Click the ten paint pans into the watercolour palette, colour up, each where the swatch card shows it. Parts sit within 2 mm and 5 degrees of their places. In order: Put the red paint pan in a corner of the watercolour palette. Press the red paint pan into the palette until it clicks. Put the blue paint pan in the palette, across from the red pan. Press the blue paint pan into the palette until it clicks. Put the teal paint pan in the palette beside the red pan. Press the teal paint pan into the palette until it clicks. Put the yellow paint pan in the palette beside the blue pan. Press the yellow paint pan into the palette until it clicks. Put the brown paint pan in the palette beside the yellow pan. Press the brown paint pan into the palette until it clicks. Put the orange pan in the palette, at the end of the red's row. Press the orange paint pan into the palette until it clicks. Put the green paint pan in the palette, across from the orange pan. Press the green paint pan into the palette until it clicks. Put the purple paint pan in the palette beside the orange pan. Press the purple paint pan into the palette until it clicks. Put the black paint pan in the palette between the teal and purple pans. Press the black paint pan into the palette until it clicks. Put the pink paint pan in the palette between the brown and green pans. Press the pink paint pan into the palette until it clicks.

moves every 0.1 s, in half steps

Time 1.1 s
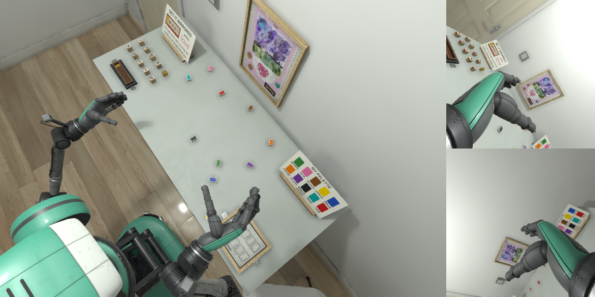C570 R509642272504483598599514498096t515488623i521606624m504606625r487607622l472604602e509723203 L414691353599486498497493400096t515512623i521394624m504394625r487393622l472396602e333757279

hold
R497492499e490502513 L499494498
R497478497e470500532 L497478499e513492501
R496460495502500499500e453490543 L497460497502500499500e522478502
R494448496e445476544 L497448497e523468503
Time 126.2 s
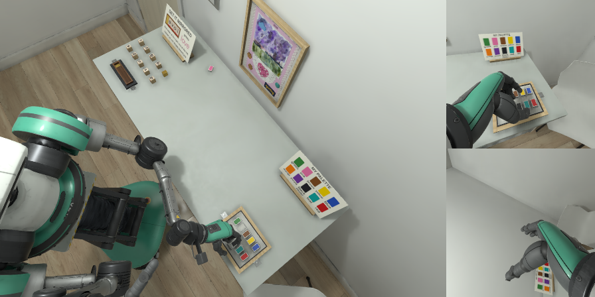C570 R484617225579483559561513422096t515488623i521606624m504606625r487607622l472604602e425707218 L514725239536579450420500441025t515481624i515425626m506456574r490460566l478461559e440715320

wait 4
L499502498
hold
hold
hold
B499501501
B496505511
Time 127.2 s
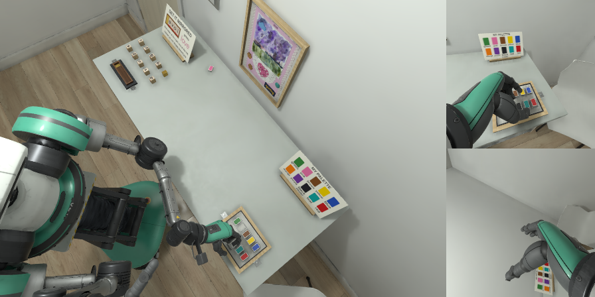C570 R484617225579483559561513422096t515488623i521606624m504606625r487607622l472604602e425707218 L514725239536579450420499441025t515481624i515425626m506456574r490460566l478461559e440715320

B490511527
B485516539
L496496510499500498500 B485515538
B491510524
hold
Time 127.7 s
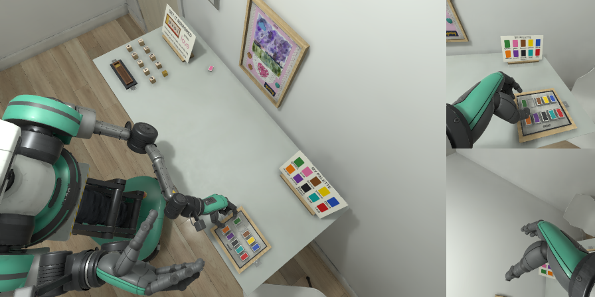C570 R482616247572483567569513429096t515488623i521606624m504606625r487607622l472604602e426707232 L511725264542578454426500432025t515481624i515425626m506456574r490460566l478461559e430715335

hold
L508506488
hold
hold
hold
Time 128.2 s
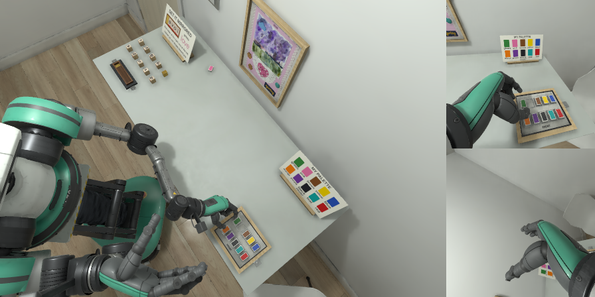C570 R484617245572483567569513429096t515488623i521606624m504606625r487607622l472604602e426707232 L512725261541579455426500433025t515481624i515425626m506456574r490460566l478461559e430715335

hold
hold
hold
hold
L496510512
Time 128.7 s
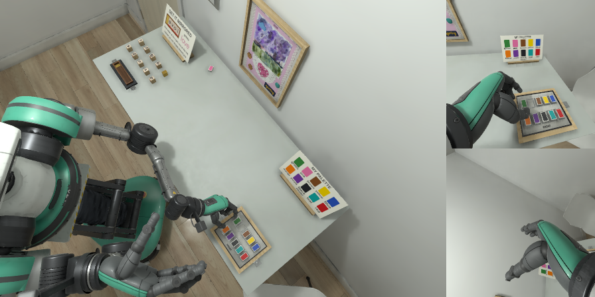C570 R484617245573483567569514429096t515488623i521606624m504606625r487607622l472604602e426707232 L512725261541579455426500433025t515481624i515425626m506456574r490460566l478461559e430715335

L495520526501498502500
L495528550502496504500
L492526570503494503500
L489524593504492505500e479512569
L488518607505492507500
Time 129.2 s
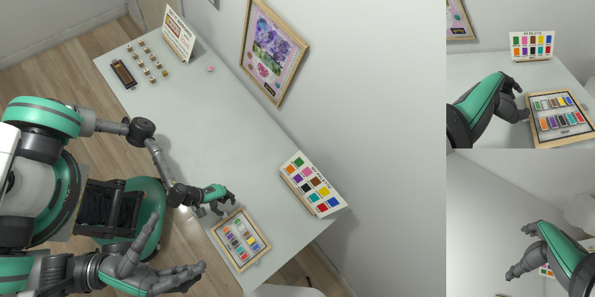C570 R484617245572483567569513429096t515488623i521606624m504606625r487607622l472604602e426707232 L510731275541581458429500430025t515481624i515425626m506456574r490460566l478461559e426719345

L487514616503492507500
L487514616505492507500
L486512618505492507500e466496579
L485510616505492507500e465488577
L485508616505490507500e462484574
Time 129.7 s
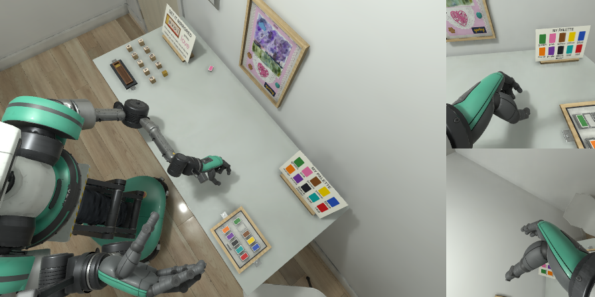C570 R484617245572483567569513429096t515488623i521606624m504606625r487607622l472604602e426707232 L507735305539584464434498425025t515481624i515425626m506456574r490460566l478461559e417719366

L487506616505490507500e462482570
L487506616506492508500e459478569
L488508618506492508500e458474565
L487504616505492507500e454470562
L485506616505490507500e455466560
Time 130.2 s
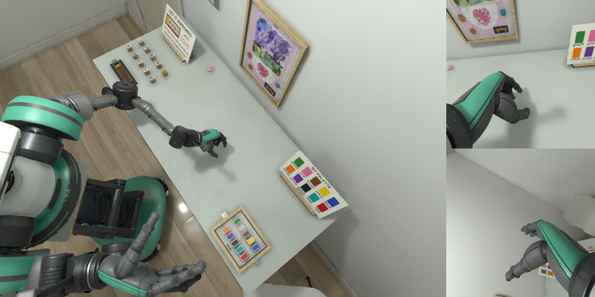C570 R484617245572483567569513429096t515488623i521606624m504606625r487607622l472604602e426707232 L504737335536588470440498420025t515481624i515425626m506456574r490460566l478461559e406713383

L485504616505490507500
L488504618505490507500
L488504618505492507500
L487504616505492507500
L487504616505492507500e463446541
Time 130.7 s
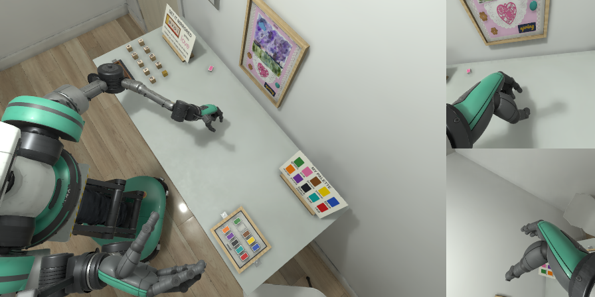C570 R484617245572483567569513429096t515488623i521606624m504606625r487607622l472604602e426707232 L500738365533591476447497415025t515481624i515425626m506456574r490460566l478461559e395703395

L487504616505490507500
L486504618505490507500
L487504616505490507500
L487504616505492507500
L487504616505492507500
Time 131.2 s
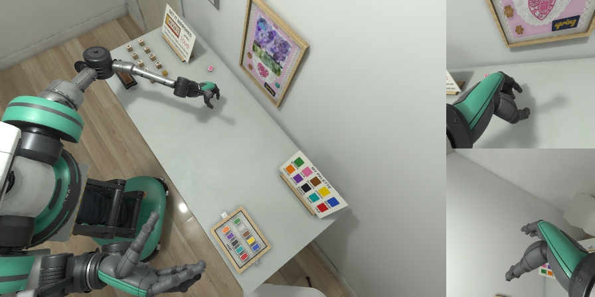C570 R484617245572483567569513429096t515488623i521606624m504606625r487607622l472604602e426707232 L497740394529594482453498412025t515481624i515425626m506456574r490460566l478461559e388690403

L486506618505492507500
L485508616505490507500
L485506616505490507500
L487508616505490507500
L487510616505492507500
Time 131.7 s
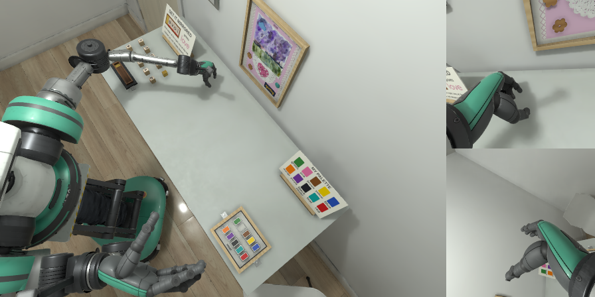C570 R484617245572483567569513429096t515488623i521606624m504606625r487607622l472604602e426707232 L493742424525596488460498408025t515481624i515425626m506456574r490460566l478461559e386685404

L489514609505492507500
L489516593504492505500
L491516573504492505500
L494516548
L496516528
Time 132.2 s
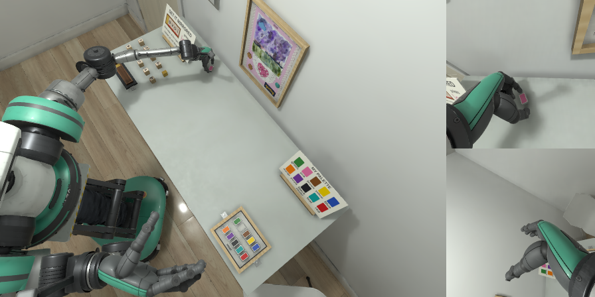C570 R484617245573483567569513429096t515488623i521606624m504606625r487607622l472604602e426707232 L491746446521597491466499406025t515481624i515425626m506456574r490460566l478461559e390691402

L498510512
hold
hold
hold
L500500500
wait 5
L500498500
L500496500
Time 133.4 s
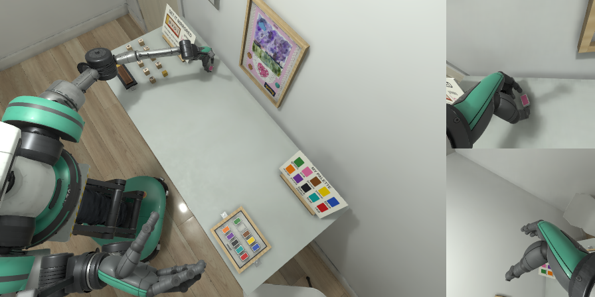C570 R484617245573483567569513429096t515488623i521606624m504606625r487607622l472604602e426707232 L491747448521597492466500406025t515481624i515425626m506456574r490460566l478461559e391692401

hold
hold
hold
L500506504
L501512508
L503518507
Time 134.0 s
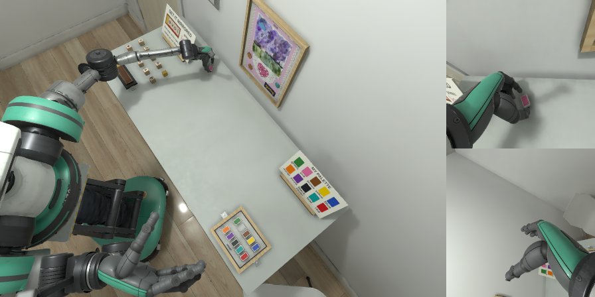C570 R484617245573483567569513429096t515488623i521606624m504606625r487607622l472604602e426707232 L491748449521597492466500406025t515481624i515425626m506456574r490460566l478461559e391692401

L502518506
L501518502
L500514500
hold
L500502500
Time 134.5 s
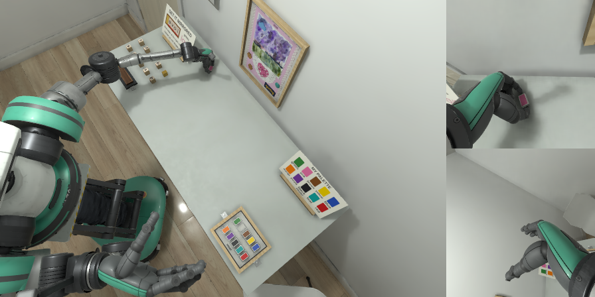C570 R484617245573483567569513429096t515488623i521606624m504606625r487607622l472604602e426707232 L491752449521597492466500406025t515481624i515425626m506456574r490460566l478461559e392694400

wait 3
L500500500t500496500i500505500
L500502500
Li500505500
L498502501t500497500i500505500
L498500501t500497500i500505500
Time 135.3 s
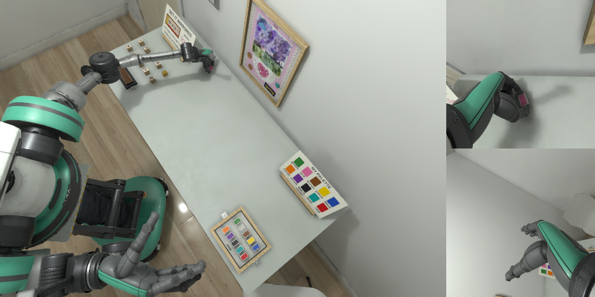C570 R484617245573483567569513429096t515488623i521606624m504606625r487607622l472604602e426707232 L491752449521597492466500406018t515477624i516431626m506456574r490460566l478461559e393695400

Lt500496500i500506500
Lt500501500i500501500
Lt500496499i500505498m500500499r500500499
Lt501493499i501507498m500500497r500500497l501499498
L500494496
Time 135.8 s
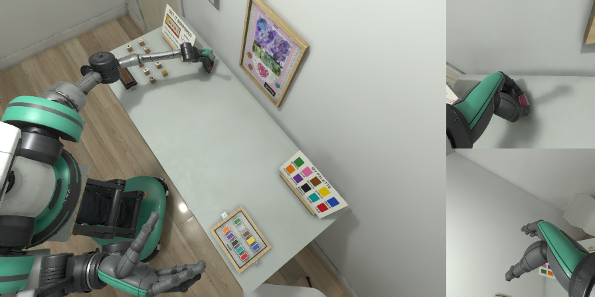C570 R484617245573483567569513429096t515488623i521606624m504606625r487607622l472604602e426707232 L491752449521597492466500406015t515476624i515434625m506456574r490460566l478461559e393695400

L502482488t501492499m500500497r500500497l501499497
L506472472500502500500i500507498m500500497r500500497
L510468450500506500500m500500497r500500497l500500498e488476512
L513470427499508498500m500500497r500500497l500500498
L516472407498508494500
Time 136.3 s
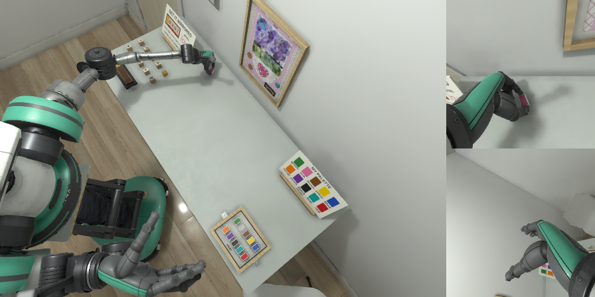C570 R484617245573483567569513429096t515488623i521606624m504606625r487607622l472604602e426707232 L493746440522597492463500407015t515475624i515434625m506456568r490460560l479460555e390690402

L518476391496510491500t500493498m500500497r500499498l500499498
L518480387495510487500
L518484387492512486500
L520486386491512484500m500499499r499499499
L520488386492510486500
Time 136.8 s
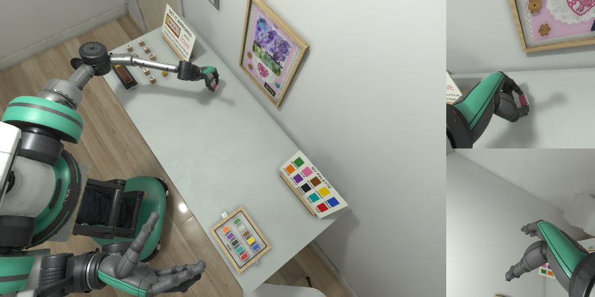C570 R484617245573483567569513429096t515488623i521606624m504606625r487607622l472604602e426707232 L498742412531594485455501411015t515475624i515435625m507456565r490459558l479459553e386687404

L519492384493510488500
L519492384494512490500
L520494386495512493500
L522492387496510495500e532546474
L522496385497510497500
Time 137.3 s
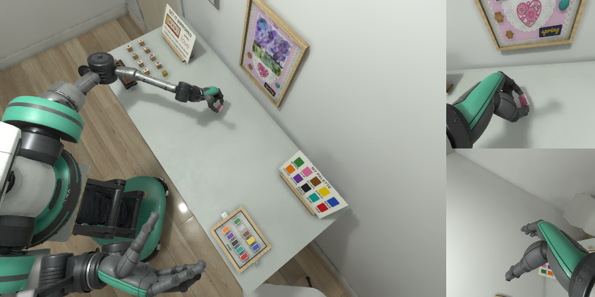C570 R484617245573483567569513429096t515488623i521606624m504606625r487607622l472604602e426707232 L503740382536590478447500415015t515475624i515435625m507455565r490458558l479459553e391697399

L522494385497510499500
L519498384498512501500
L521498383499512498500
L521500383499510498500
L521498383500510500500
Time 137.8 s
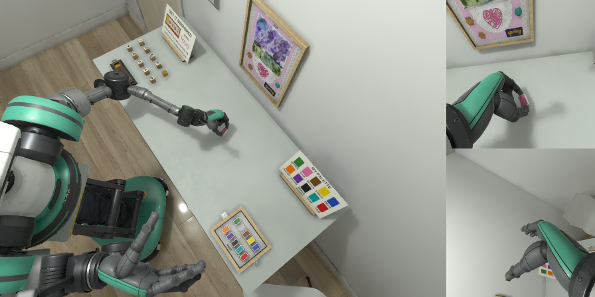C570 R484617245573483567569513429096t515488623i521606624m504606625r487607622l472604602e426707232 L508739353535590473440500420015t515475624i515435625m507455565r490458558l479459553e402709388

L522498385500510500500e555526440
L522500385500510500500e555520438
L522502385501510502500e555518434
L521502383502512504500
L521502383503510503500
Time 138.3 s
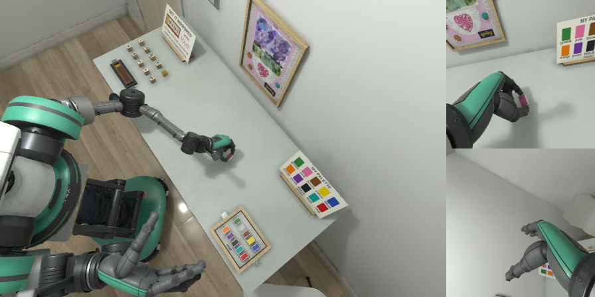C570 R484617245573483567569513429096t515488623i521606624m504606625r487607622l472604602e426707232 L514739323531590471433500426015t515475624i515435625m507455565r490458558l479459553e416715371

L521502383504510505500
L521502383507510506500
L521502383508510508500e552484407
L523504382510510509500e550474401
L523506382511510511500e543468395
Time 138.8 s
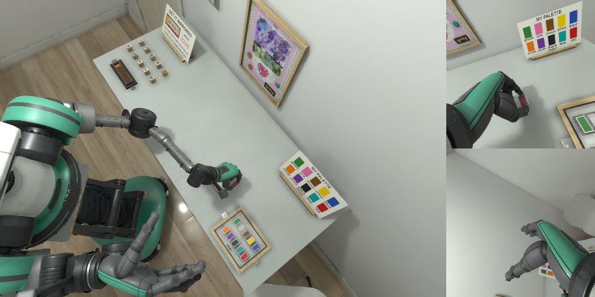C570 R484617245573483567569513429096t515488623i521606624m504606625r487607622l472604602e426707232 L519740297525593474427500431015t515475624i515435625m507455565r490458558l479459553e429713348

L521508383511510511500e536464388
L521510383510510509500e529460386
L520514386509510507500e520452386
L516518398507510506500e514444397
L514516414503508503500e507440413
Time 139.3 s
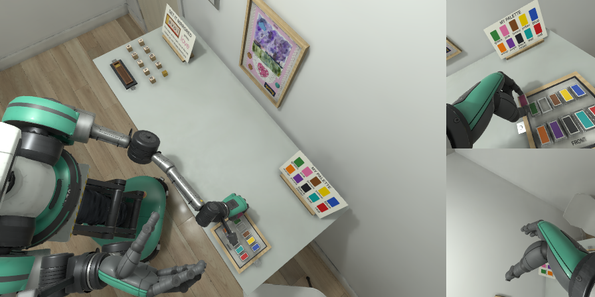C570 R484617245573483567569514429096t515488623i521606624m504606625r487607622l472604602e426707232 L524743265514597482421500439015t515475624i515435625m507455565r490458558l479459553e436702319

L512518439500506500500t499493499r500499499e500450433
L509518464e496470454
L504514483e496486476
L500508496500500500500
L500502500
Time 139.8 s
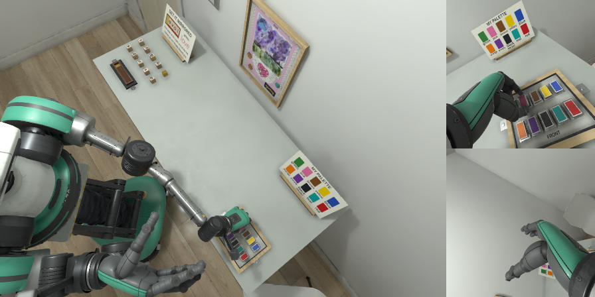C570 R484617245573483567569513429096t515488623i521606624m504606625r487607622l472604602e426707232 L526747256513597482419500441015t514475624i515435625m507455565r490457557l479459552e436694308

hold
hold
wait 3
L502502499
L504506500500498500500
L504510500
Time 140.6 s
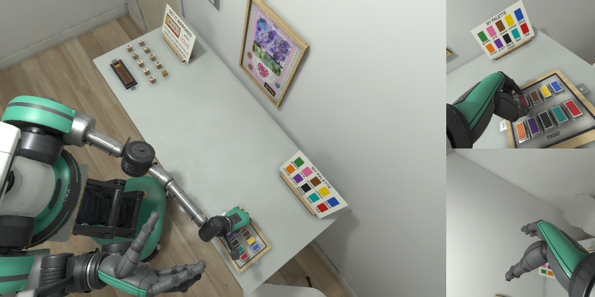C570 R484617245573483567569513429096t515488623i521606624m504606625r487607622l472604602e426707232 L526748256513597482419500441015t514475624i515435625m507455565r490457557l479459552e436694307

L503512501500496500500e498492490
L500512500t501492498i501506499e500492494
L502512499e497494493
L500510500e498496496
L500508500e497498497
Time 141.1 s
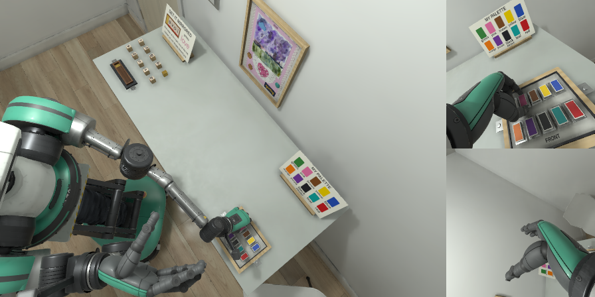C570 R484617245573483567569513429096t515488623i521606624m504606625r487607622l472604602e426707232 L527751256514597482420500439015t514474624i515434625m507455565r490457557l479459552e435692305

Lt501494499e497498499
L500504500
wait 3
Lt501497499i501504499
Lt501500500i500501500
Lt500501500i500499500
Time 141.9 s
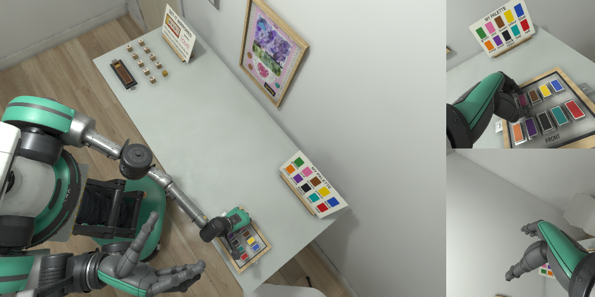C570 R483617245572483567569513429096t515488623i521606624m504606625r487607622l472604602e426707232 L527751256514597482421500439016t514476624i515433626m507455565r490457557l479459552e435692304

Lt500501500i500498500
Lt500502500i500497500
Lt500503500i500497500
Lt500506500i500492500m500501504r500500502l500500502
Lt501504501i500492500m500500506
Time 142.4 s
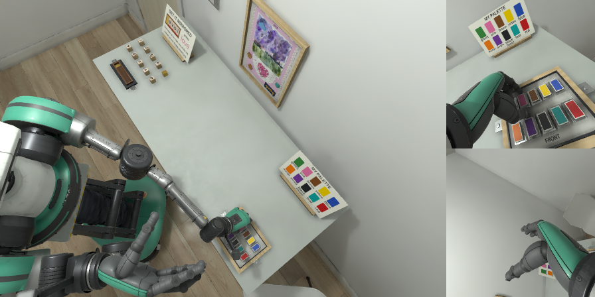C570 R484617245573483567569513429096t515488623i521606624m504606625r487607622l472604602e426707232 L527751256514597482421500439022t514479624i515429625m507456566r490457558l478459553e435692304

Li500493500m500501507r500503504l501503503
Lt501500500m500500505r500501503l501502503
L500492500497500499500l501501503
L501478502495500498500m500500502r500500502l500500502e514496533
L500468504488500496500i500501500r500500502l500500502e525494555
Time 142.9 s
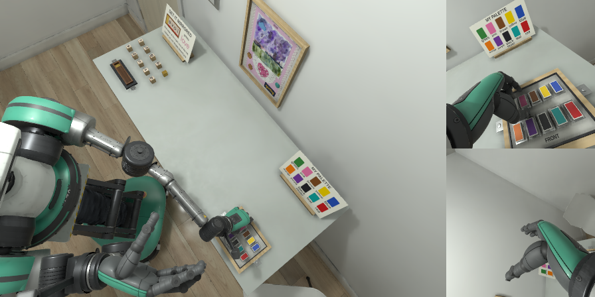C570 R484617245572483567569513429096t515488623i521606624m504606625r487607622l472604602e426707232 L527749256515597480421499439027t515481624i515422625m507456574r490459563l479461558e436692307

L496466502479500496500i500503500r500500502e525496570
L487476499471498497500r500500502l500500501e519506577
L476484490468498496500l500500501
L471494488471498497500
L473502487474498495500r500501501
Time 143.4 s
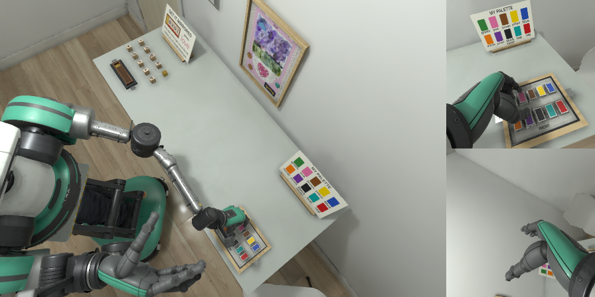C570 R484617245572483567569513429096t515488623i521606624m504606625r487607622l472604602e426707232 L522744254518589458421488440025t515481624i515425625m507456574r490459565l478461559e440694324

L482510492480498498500
L492518497
L501528502
L502532499
L500534500
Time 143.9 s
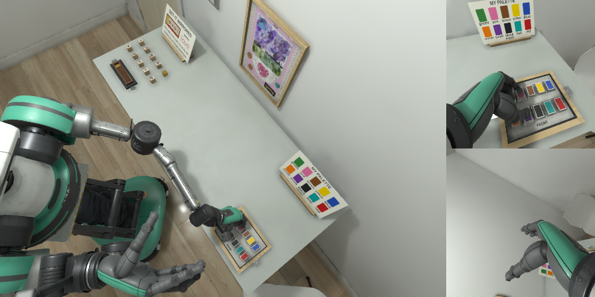C570 R483617245572483567569513429096t515488623i521606624m504606625r487607622l472604602e426707232 L521748253521585452422485440024t515481624i516427625m507456574r490460566l478461559e439698328

L499540498
L499542498i498497501
Li497495501
Li497493502
Li496491502
Li496490502
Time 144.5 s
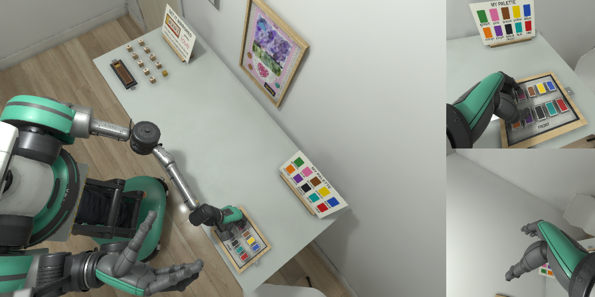C570 R483617245572483567569513429096t515488623i521606624m504606625r487607622l472604602e426707232 L522749254523585452421487440022t515481624i517431624m507456574r490460566l478461559e438699328

L495534493i496489502
L496522495i496488502
L496504495499502507500i496488502
L491478499496500502500i496488502e505492524
L479452507491500493500i496490501
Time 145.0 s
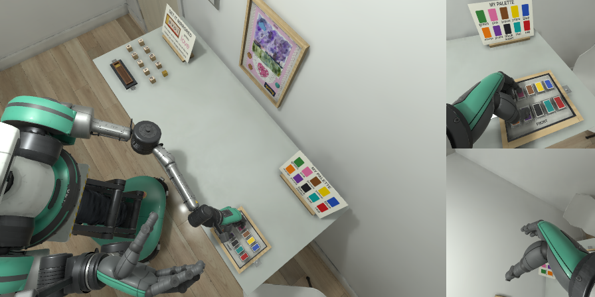C570 R483617244573483567569513429096t515488623i521606624m504606625r487607622l472604602e426707232 L521747253522585452421486440027t515481624i513421626m507456574r490460566l478461559e439699330

L449436517486500482500i499499500
L415442524482500473500i502507499
L395464528481500469500i502508499e470528601
L392482527481500471500i502505499e465530588
L406496524483500475500e464528569
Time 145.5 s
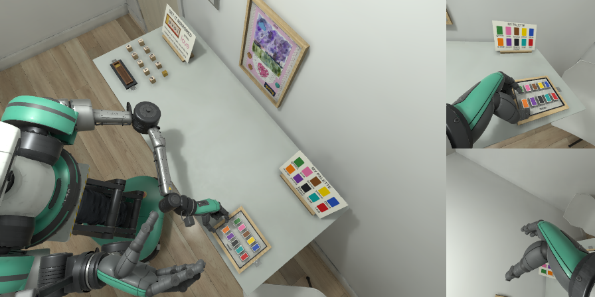C570 R483617245572483567569513429096t515488623i521606624m504606625r487607622l472604602e426707232 L501735258539571441419495441026t515481624i515424625m507456574r490460566l478461559e434703352

L423504519487500479500e469528550
L447506513492500486500e476520531
L464506508495500493500e485514517
L482504503497500497500e492506508
hold
